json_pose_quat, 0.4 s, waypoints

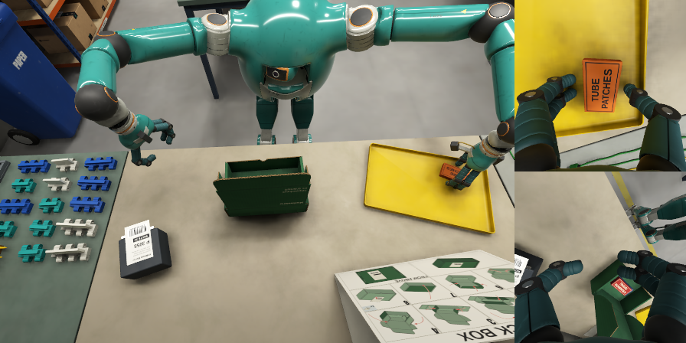R 499 -359 206, -15 10 -98, -83 52 18, 44, tips 0 -31 130, 12 30 131, -12 30 131. L 476 548 21, 0 1 -100, -88 47 0, 69, tips 0 44 146, 12 -43 147, -12 -43 147. Base. Camera 862 -14 785, -45 -10 -89, -5 100 -9
{"right": {"position": [0.499, -0.359, 0.206], "rotation": [0.042, 0.482, -0.872, -0.078], "gripper": 0.044, "thumb": [0.000, -0.031, 0.130], "index": [0.012, 0.030, 0.131], "middle": [-0.012, 0.030, 0.131]}, "left": {"position": [0.476, 0.548, 0.021], "rotation": [0.000, -0.515, 0.857, 0.003], "gripper": 0.069, "thumb": [0.000, 0.044, 0.146], "index": [0.012, -0.043, 0.147], "middle": [-0.012, -0.043, 0.147]}, "base": [0.000, 0.000, 0.000]}

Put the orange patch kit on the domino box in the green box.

{"left": {"position": [0.476, 0.548, 0.022], "rotation": [0.000, -0.515, 0.857, 0.004], "gripper": 0.060, "thumb": [0.000, 0.039, 0.146], "index": [0.012, -0.038, 0.147], "middle": [-0.012, -0.038, 0.147]}}
